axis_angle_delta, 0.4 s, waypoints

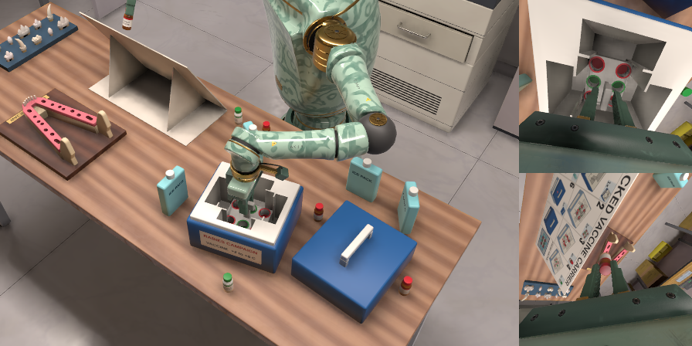R 574 -32 363, 35 16 -92, 15 96 22, 19. L 427 492 103, 0 -1 -100, 65 76 -1, 26. Base. Camera 680 1323 1215, -21 -62 -75, -95 32 0

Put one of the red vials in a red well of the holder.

right position: 0.0 0.0 0.0; gripper: 1.3
left position: 0.7 -1.0 5.4; rotation: -0.01 -0.01 -1.00 4.5
base: 0.0 0.0 0.0
